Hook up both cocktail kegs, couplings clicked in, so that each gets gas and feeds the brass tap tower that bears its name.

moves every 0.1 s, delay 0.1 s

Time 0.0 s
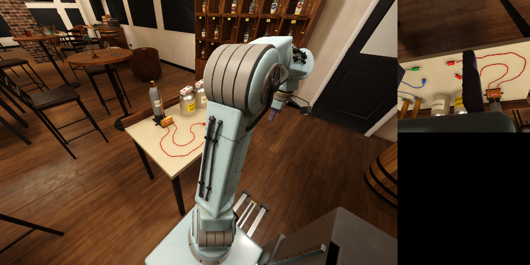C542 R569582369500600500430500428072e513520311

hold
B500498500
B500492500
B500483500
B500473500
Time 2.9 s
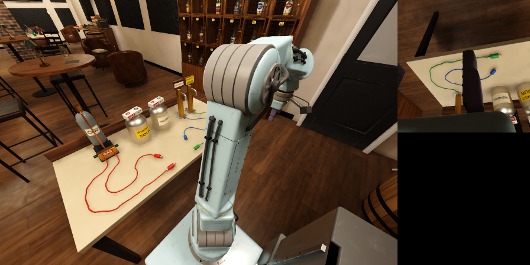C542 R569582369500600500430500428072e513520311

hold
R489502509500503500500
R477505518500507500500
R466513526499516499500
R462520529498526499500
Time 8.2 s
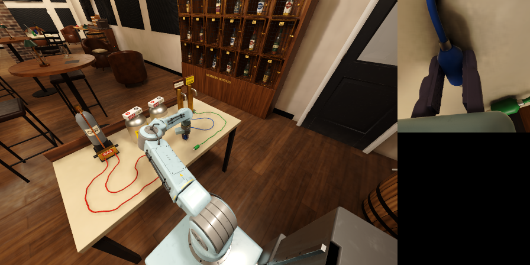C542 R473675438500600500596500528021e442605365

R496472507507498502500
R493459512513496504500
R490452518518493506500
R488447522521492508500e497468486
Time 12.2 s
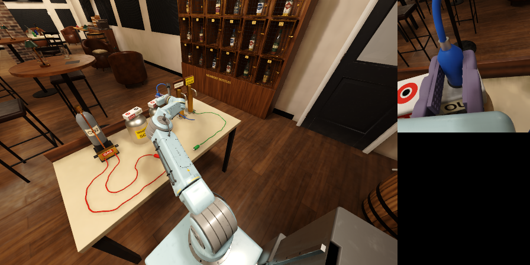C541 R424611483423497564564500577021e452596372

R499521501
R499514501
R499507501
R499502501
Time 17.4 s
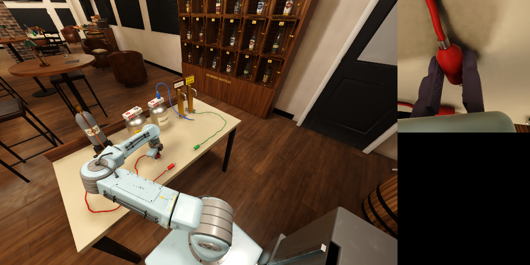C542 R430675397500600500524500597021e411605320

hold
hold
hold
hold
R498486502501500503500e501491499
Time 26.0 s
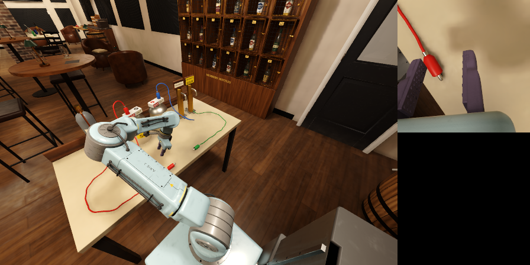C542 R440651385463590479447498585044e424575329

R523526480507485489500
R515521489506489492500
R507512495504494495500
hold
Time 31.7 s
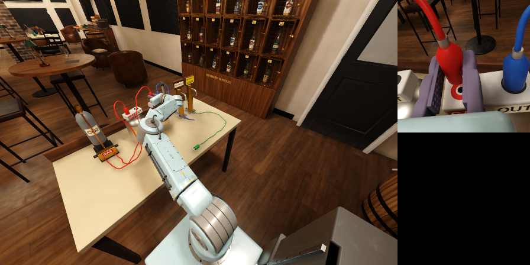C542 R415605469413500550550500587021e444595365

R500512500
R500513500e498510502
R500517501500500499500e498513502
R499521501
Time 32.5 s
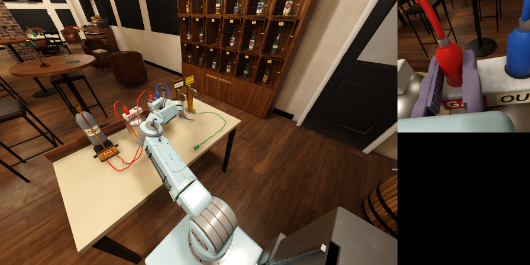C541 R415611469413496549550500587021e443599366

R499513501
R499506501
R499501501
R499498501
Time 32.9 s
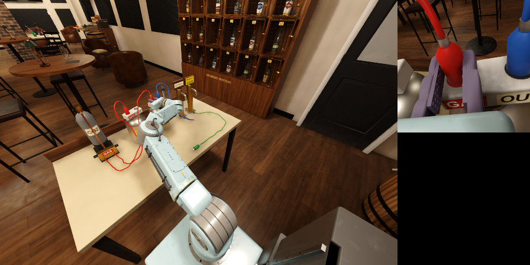C542 R415611469413498549549500587021e443598365

R499497501
hold
hold
R500498501500500500513
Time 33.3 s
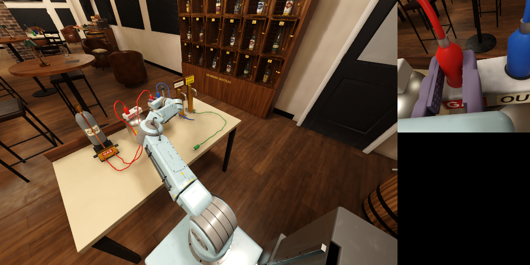C542 R415611469413500549549500587021e443597365

R500499501
R500500502
R501501502
hold
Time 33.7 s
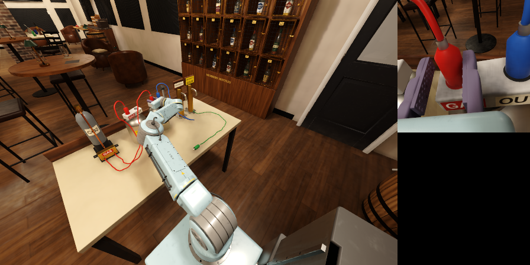C542 R415611469413500549549500587034e444598365

hold
hold
R505500497e497503499
R512500493
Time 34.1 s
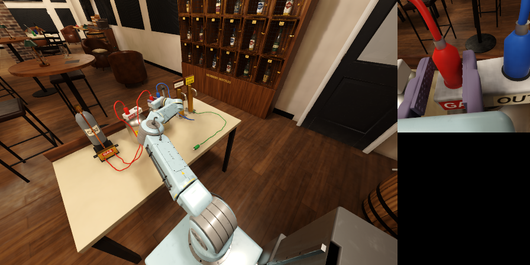C542 R416611469413500549549500587034e444598366

R518501490
R522502487499502498500
R526507484497506494500e487494487
R529513481494510490503e482493481
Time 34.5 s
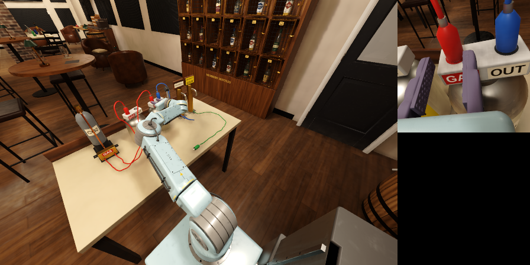C542 R424612464414503552552500586034e442597363

R535521478490513487503e480493478
R540526474487516485504e481490477
R541529472486517484500e483491478
R542530472484517484500e485494480
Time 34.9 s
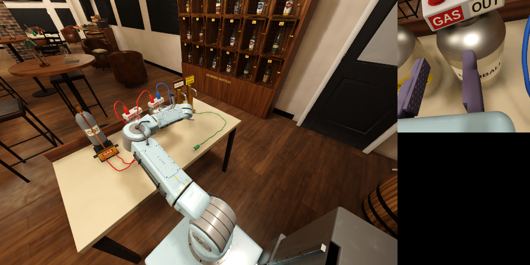C542 R440622454430528566568500573040e434593355

R541528473484518486500e486498482
R539526474484520488504e486501482
R535523476484521490500e486504483
R534521478485522492500
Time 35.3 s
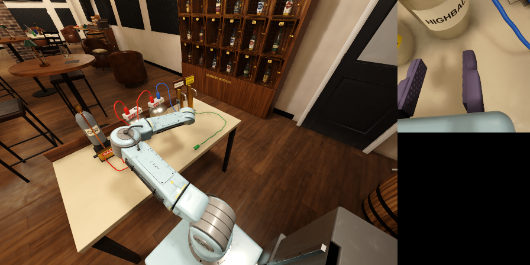C542 R457633442457555571586500552044e427592346

R532520479486523493500
R530520480486524495500
R528519480486525497500e492511492
R527517482487525498500
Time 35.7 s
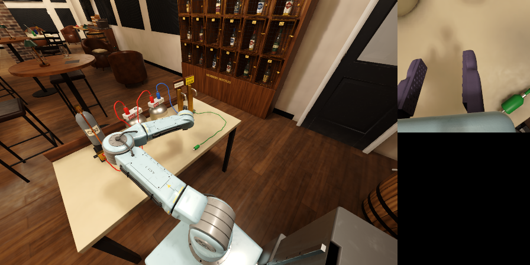C542 R471642433486573567598501519044e423594341

R525517482487524499500
R524516482487525500500
R523516482488525501500
R523516482488525503500e502509507
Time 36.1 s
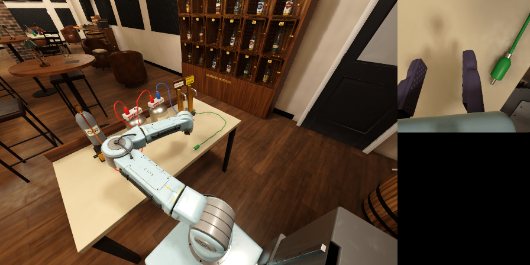C542 R482649425509585552598500482044e421598340

R523517481488525505500
R522517481488524505500
R519516483490522506500
R516516485491520506500
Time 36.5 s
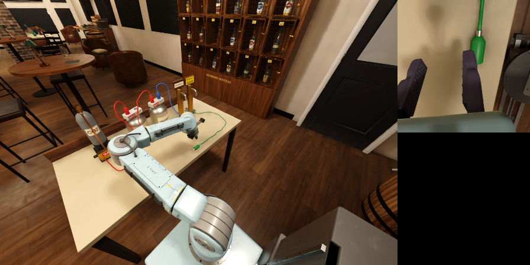C542 R492657417519593531585500448044e423601344

R512516488492516505500
R508514492494511505500
R504508496497506503500
hold
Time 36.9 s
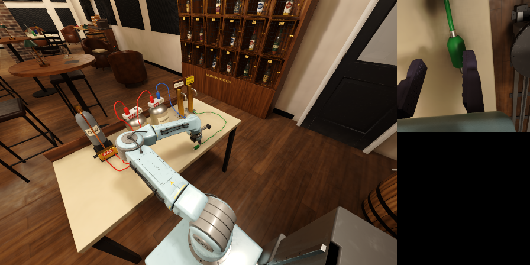C542 R497663413517597517572500431044e427602350

hold
hold
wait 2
R498507499498499503500
R497513498495499505500
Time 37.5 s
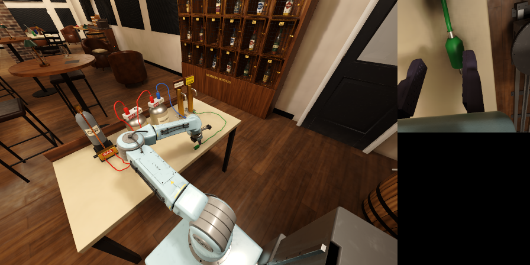C542 R496663413516597517572500431044e428602350

R497516497491500508500
R496517497490500509500
R497516498492500508500
R498514498494500506500
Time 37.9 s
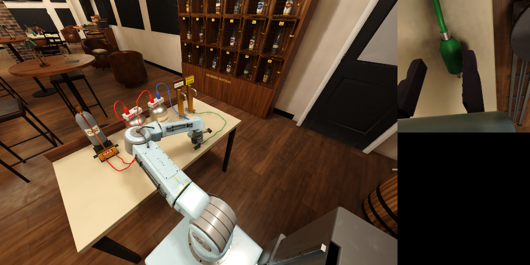C542 R495671411505600505572500431044e433600356

R500511499496500504500
R500508500499500502460
R499504501500500500460
R498502502500500500460
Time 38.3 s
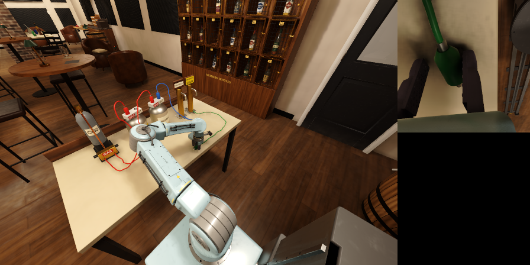C542 R495675411500600500572500431036e436600359

R498501502
R499500501
hold
hold
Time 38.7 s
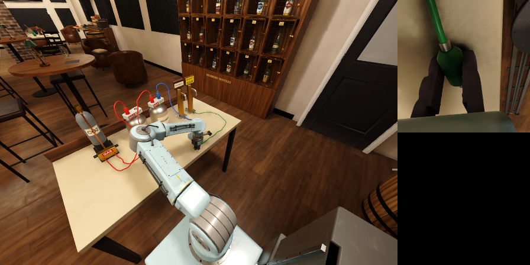C542 R494675412500600500572500431021e436601359

hold
hold
hold
R494488503502496498500
R486474506505492497500
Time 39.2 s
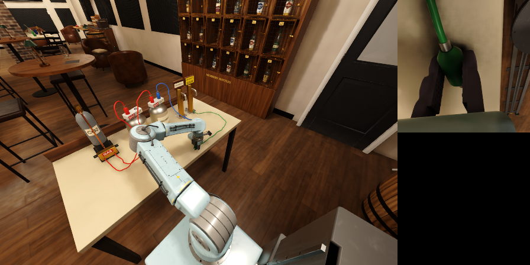C542 R494675412500600500573500431021e436601359

R474463510510485495500e481484474
R465459515513480495500e477484467
R460458517516478496500
R459458518517478498500
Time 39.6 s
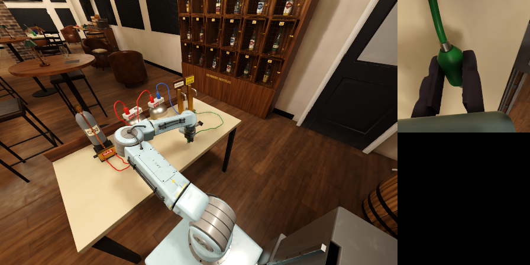C542 R481658417505598517587504452021e429594349

R458460518519479500500
R457461518520479502500
R459463517521480503500
R459463517522480503500e492489477
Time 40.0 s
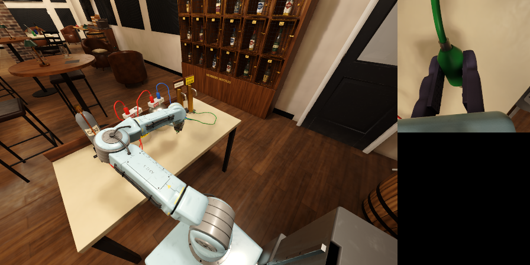C542 R463641425494589544598514484021e423585336

R459465516522481503500e493495482
R458464516522482504500e494496484
R459465516522482504500e495499488
R459464516523482504500e496502493
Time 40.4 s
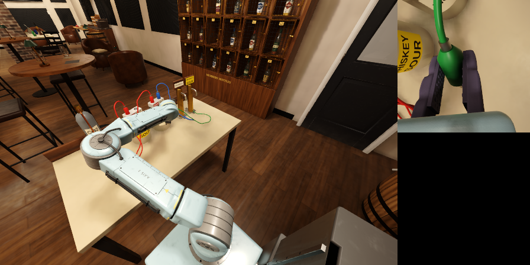C542 R445625432474570566597519518021e420581327

R459465516523482504500e497504497
R459466516522482504500e498507502
R458467516522481505500e500510509
R457470516521480506500e502512515
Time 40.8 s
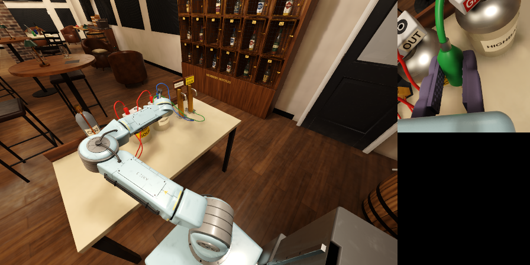C542 R427610439451544576586513549021e419583326

R456477516519479506500e504515520
R456484516518479507500e506518525
R459493515516480508500e507522527
R463500513513481509500e510522530
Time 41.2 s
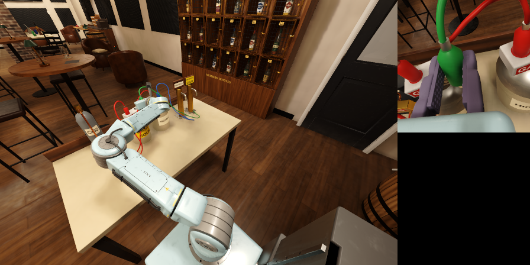C542 R408600445426517565567503575021e420589333

R470506511509484509500e510521526
R478507509505488507500e509518521
R489505505503494504500
R496502501
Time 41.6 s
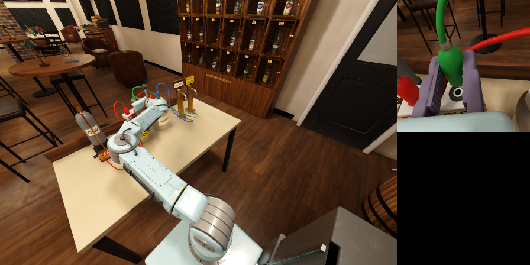C542 R396602450413501550550500587021e424598344

R499500499500499500500
hold
hold
hold
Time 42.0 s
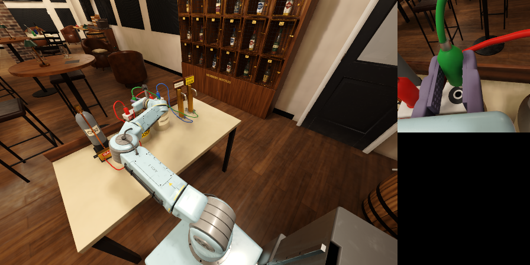C542 R396602450413500549549500587021e424599345

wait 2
R499503498
R498506496
R496507495
R496507496
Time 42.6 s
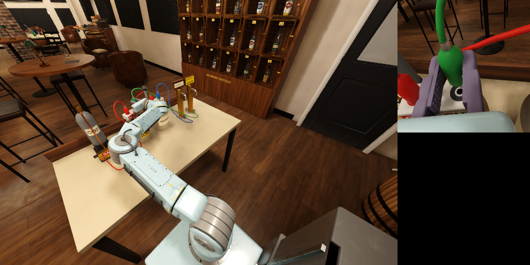C542 R395604449413500549549500587021e424599344

R498509498
R499511499
R499512499
R499513499e498510500
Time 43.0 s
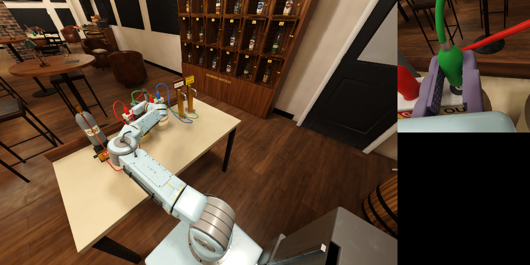C542 R394608448413500549549500587021e423601344

R499517500e498513501
R499519500e499512502
R499521501e499511501
R499521501
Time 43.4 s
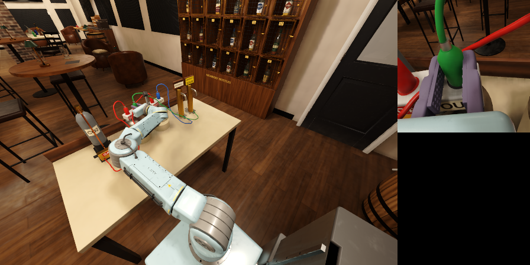C541 R394611448413497549549500587021e422604344

R499522501
R499520501
R499513501
R499506501
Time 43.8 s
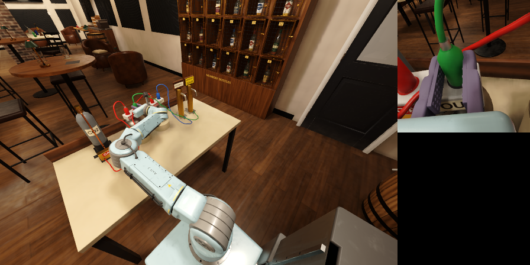C541 R394611448413497549549500587021e422605345

R499501501
R499498500
R500497500
R500497500
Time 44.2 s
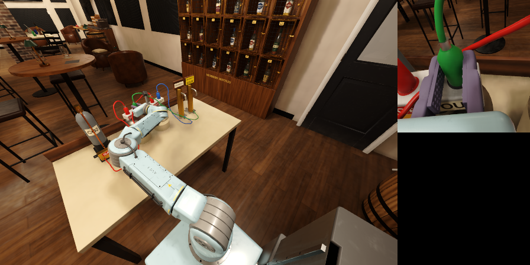C542 R394611448413500549549500587021e423603343

hold
hold
R500499500500500500513e499504499
R500500500e499504499
R500502501
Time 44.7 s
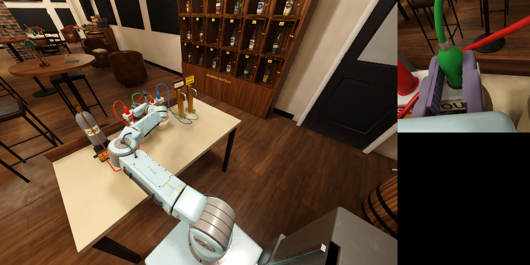C542 R395610448413500549549500587023e423603343

R502503501
R509502497
R517501491
R527499486e496504495
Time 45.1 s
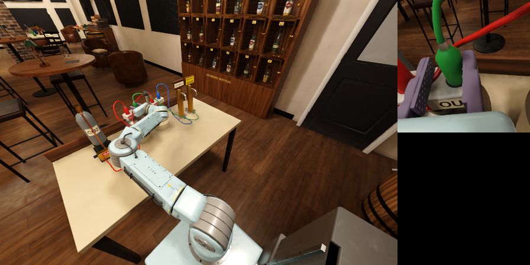C542 R396611448413500549549500587034e423603344

R534496482500500500516e495505493
R535491481e497502496
R534487481500500500538e498501497
R528488484
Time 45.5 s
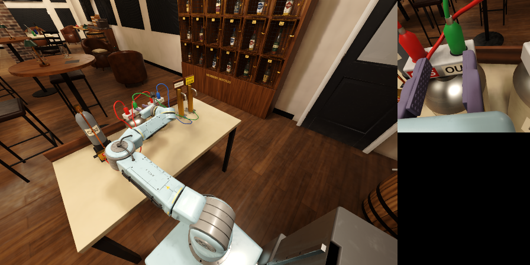C542 R409609440413500549549500587042e421604341

R519490488
R511493494
hold
hold
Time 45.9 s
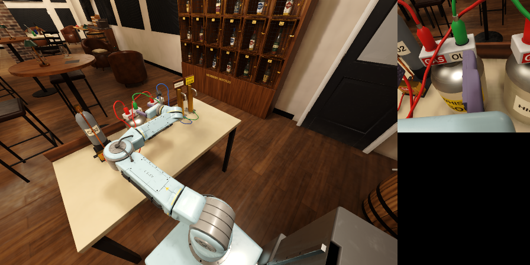C542 R419604435413500549549500587072e420603341

hold
hold
hold
hold
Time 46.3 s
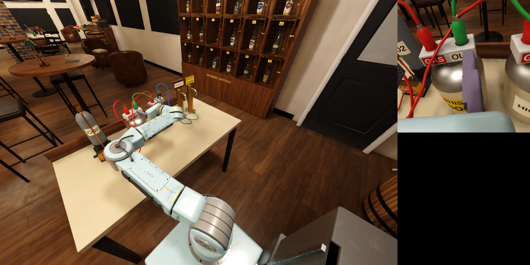C542 R419604435413500549549500587072e421603341

hold
hold
hold
hold
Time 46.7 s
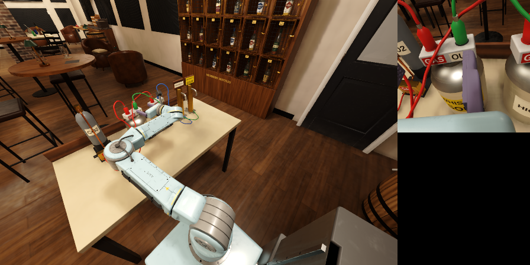C542 R419604435413500549549500587072e421603341

done
